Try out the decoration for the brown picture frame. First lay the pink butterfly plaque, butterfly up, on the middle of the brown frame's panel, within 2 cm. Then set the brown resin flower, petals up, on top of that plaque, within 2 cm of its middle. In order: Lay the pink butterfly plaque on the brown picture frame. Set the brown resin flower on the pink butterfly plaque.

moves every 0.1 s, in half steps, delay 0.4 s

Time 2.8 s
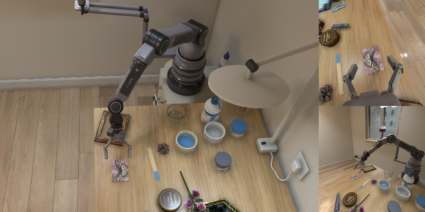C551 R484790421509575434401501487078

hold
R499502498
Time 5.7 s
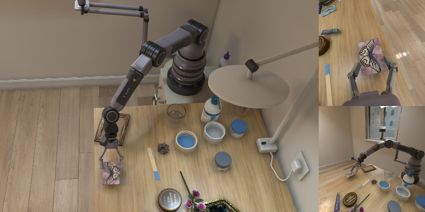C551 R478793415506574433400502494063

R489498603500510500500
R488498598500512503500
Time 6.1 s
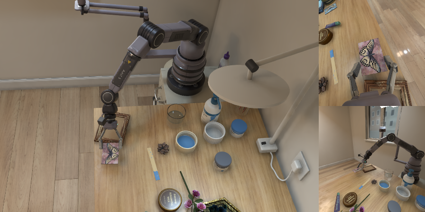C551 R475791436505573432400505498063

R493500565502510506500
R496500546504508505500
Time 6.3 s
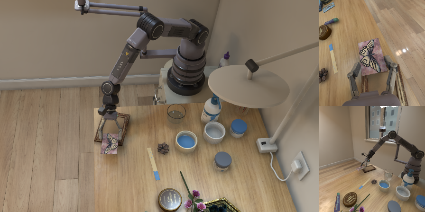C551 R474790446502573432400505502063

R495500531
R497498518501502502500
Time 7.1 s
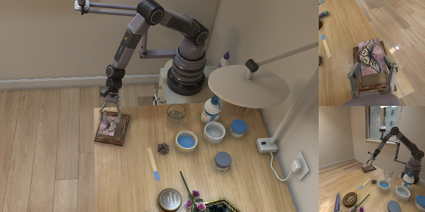C551 R471790466492574434401500512063

R511506509507502499500
R520514520516504497500
R521528521517504498500
R517538517514502498500
R511534509
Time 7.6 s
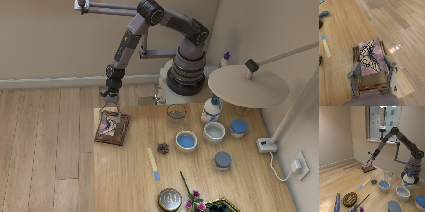C551 R471790466492574434401500512063

R504524505503502500510
R500512500500502500508
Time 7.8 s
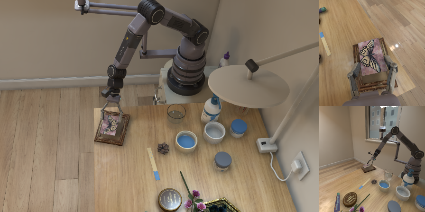C551 R473792468492578438401500514063

R500506500500500500500
hold
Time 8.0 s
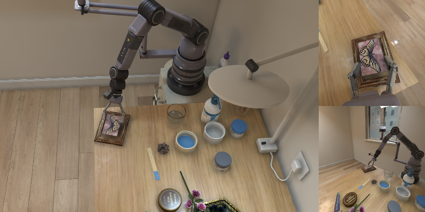C551 R475795469492581442401500514063

hold
hold
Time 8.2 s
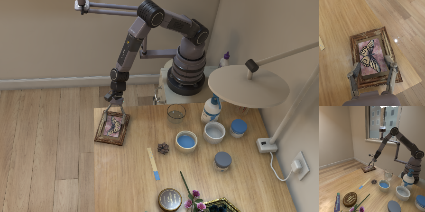C551 R476798470491582443401500515065

R502474499
R509450495500496500500
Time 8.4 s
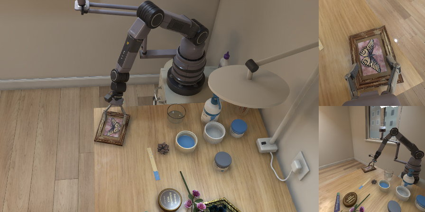C551 R476799470491582443401500515071

R531446484499484498500
R554460471499472498500
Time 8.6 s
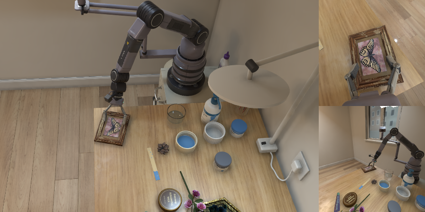C551 R476799470491582443401500515071

R568476462497466497500
R571490459497462497500
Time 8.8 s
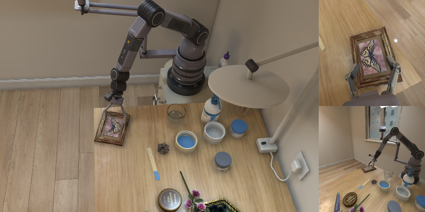C551 R476795470491582443401500515071

R572498458497462497500
R573502459497462497500
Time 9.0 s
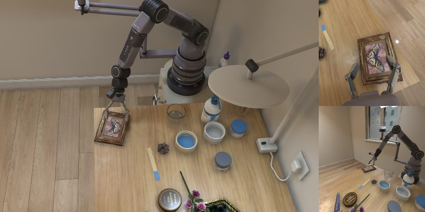C551 R480790468496581442400501508071

R572502461496462498500
R570500462496462498500
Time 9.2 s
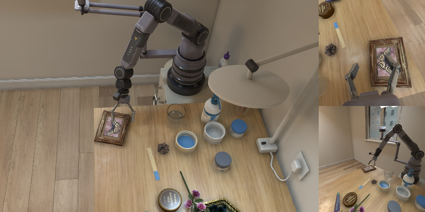C551 R487788464504581441400502495071

R569498460496462498500
R568500462496462498500
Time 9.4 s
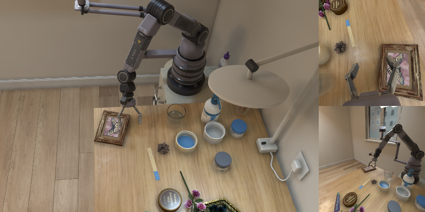C551 R495788459513580442402502481071

R566500463494462500500
R563500466494464500500
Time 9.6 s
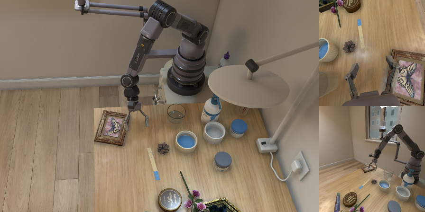C551 R502788455522579443405503468071

R551500471496470501500
R540500478497478500503
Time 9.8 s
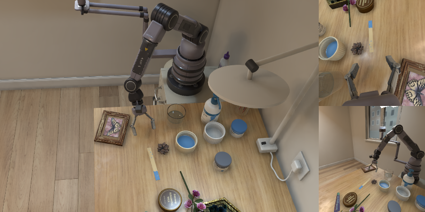C551 R510788451530579446411502455071

R529500485497484500500
R518500490499490498500
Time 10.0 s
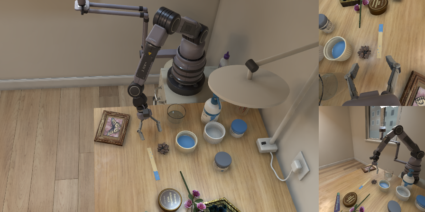C551 R517788447537578449418501443071

R509500495
hold
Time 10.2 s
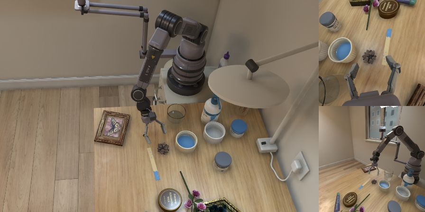C551 R522788445542577452424500435071

R500500500
hold
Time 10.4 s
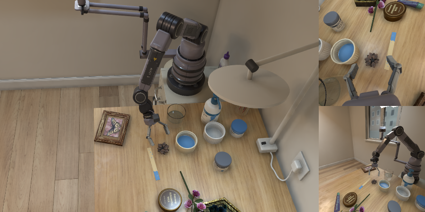C551 R524788443544577453428500431074

hold
hold
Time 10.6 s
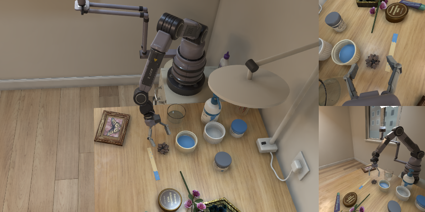C551 R525788443545576454428500430074

R503510497500490500500
R506520495500480500500
R509530495500472500500
R508532493500470500500
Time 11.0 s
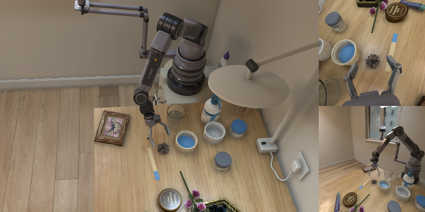C551 R525788443545576454428500430074

R508534493500468500500
R508534493498470501500
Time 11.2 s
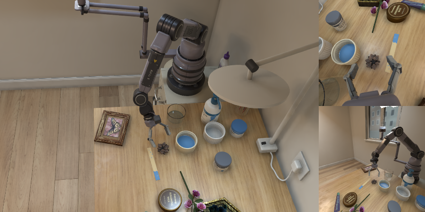C551 R525790442547576456431501427074

R506532495498480501500
R503528497500488500500
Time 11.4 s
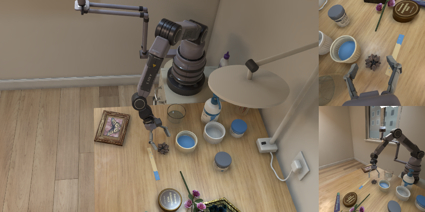C551 R526793442552576461439500420074

R502516499
hold
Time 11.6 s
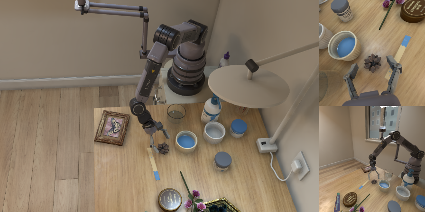C551 R527796441556576467449500414074

hold
hold
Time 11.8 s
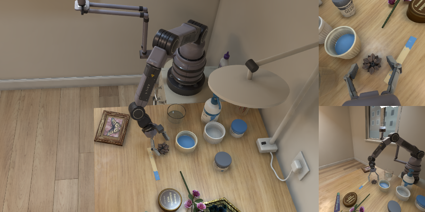C551 R528800441557576470454500411074

R500500500500500500460
R500500500500500500460
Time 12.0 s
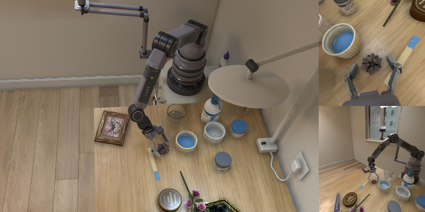C551 R528801441558576472456500410074

R500500500500500500460
R500500500500500500460
R500500500500500500460
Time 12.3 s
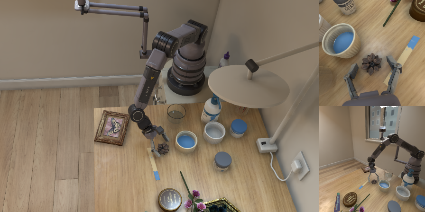C551 R528801441558576471456500410074

R500500500500500500460
R500500500500500500490
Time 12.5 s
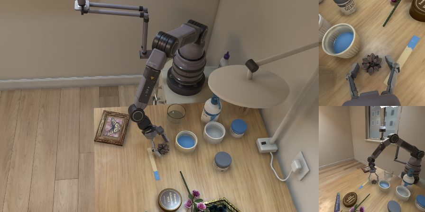C551 R528801441558576472456500410065

R500500500500500500490
R500488500500500500490
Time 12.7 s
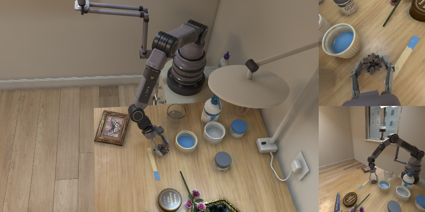C551 R528801441558576472456500410054

R498466501
R484450509500504500500
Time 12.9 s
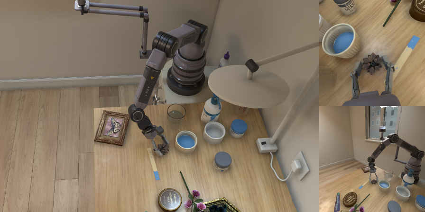C551 R528801441558576472456500410054

R459446520503512500500
R434458528504518499500
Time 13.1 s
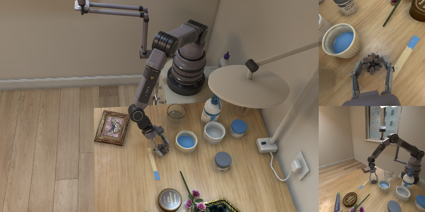C551 R528801441558576472456500410054

R415478537503520497500
R407492542503522497500
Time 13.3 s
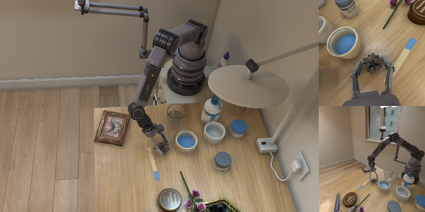C551 R527796441558576471456500410054

R404498545502524499500
R402498543500524500500
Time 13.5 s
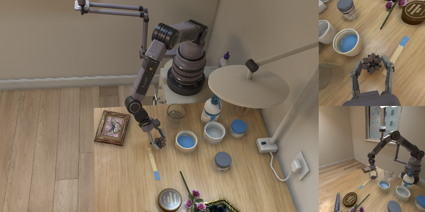C551 R522791443556577469451501413054

R402498543498524501500
R407498542498522501500
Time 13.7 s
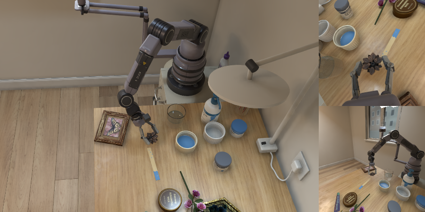C551 R513789447555576466445502417054

R412498540500520503500
R423498533500518503500
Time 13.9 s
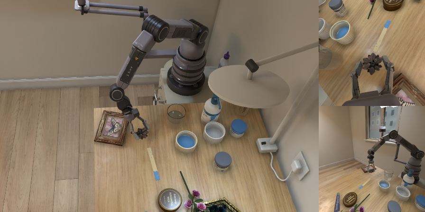C551 R503789452552576461437503422054

R439500527498514501500
R455500521498510501500
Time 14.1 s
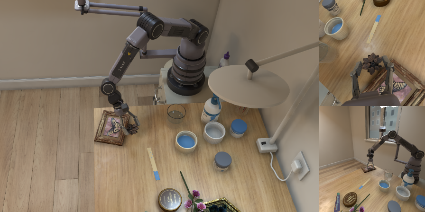C551 R492789456548576456431502428054

R466498516498506501500
R480500510500504503500
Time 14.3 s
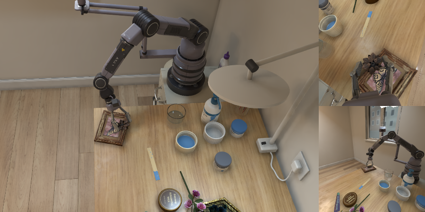C551 R483788460544577453426502433054

R490500504
hold
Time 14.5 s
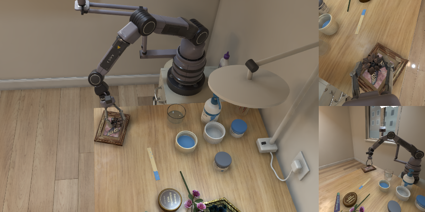C551 R477789463542576451423501436054

hold
R502500499
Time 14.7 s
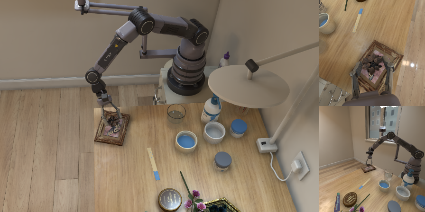C551 R474788465540576450422500438054

hold
hold
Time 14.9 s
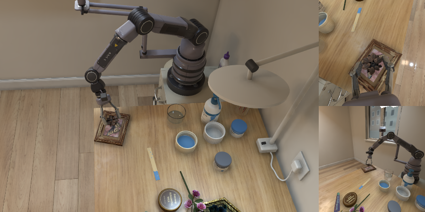C551 R474788465539577450421500438054

R502500499
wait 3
R503518500
R504534502
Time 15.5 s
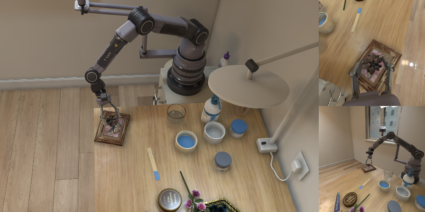C551 R474788465540577450421500438054

R504544502
R504540502
R503530500
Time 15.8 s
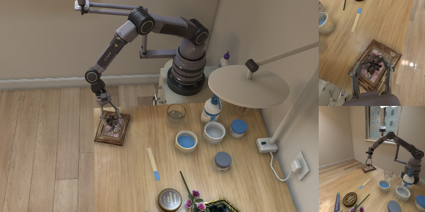C551 R474788464540577450421500438054

R500520500
hold
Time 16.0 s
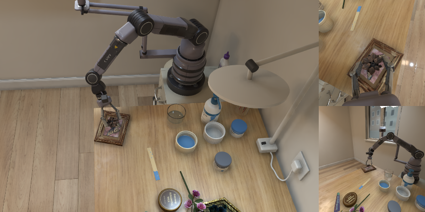C551 R474792465540577450421500438054

hold
R501504502500500500515
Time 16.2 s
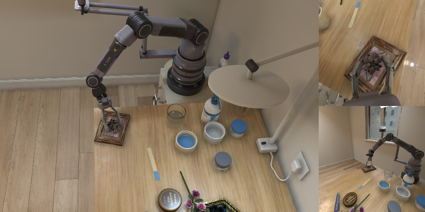C551 R475796465540577450421500438054

hold
hold
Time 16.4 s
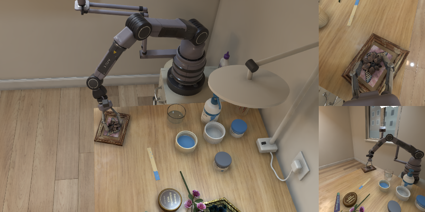C551 R475798465540577450421500438054

hold
R500496500
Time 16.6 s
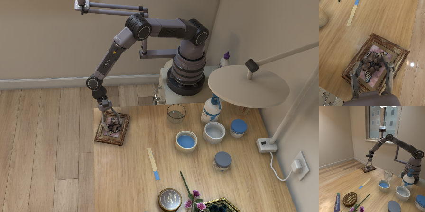C551 R475798465540577449421500438054

R503478503
R507456505500500500508
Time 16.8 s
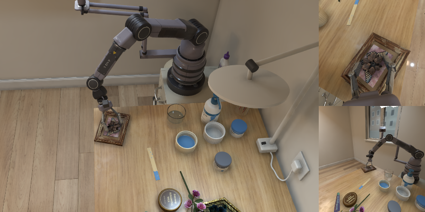C551 R475799465540577449421500438062

R512434508
R516422512502500499519
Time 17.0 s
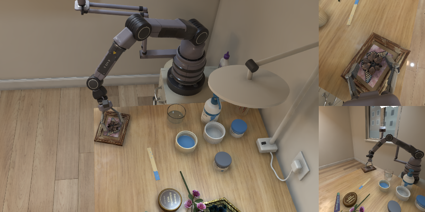C551 R475799465540577449421500438069

R520418514
R522422516500500500512
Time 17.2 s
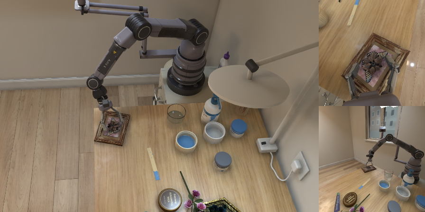C551 R475797465540577449421500438069

R516438512
R511458509
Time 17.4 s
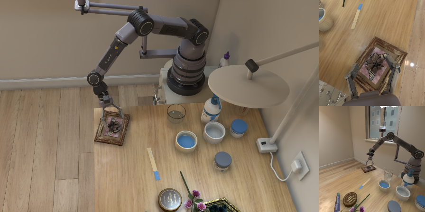C551 R476791466540577449421500438074

R507480505
hold
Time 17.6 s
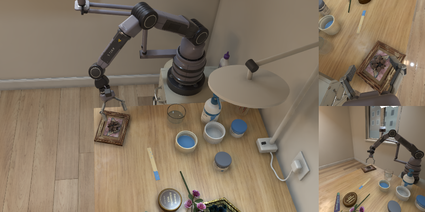C551 R478782467540577450421501438088

hold
hold
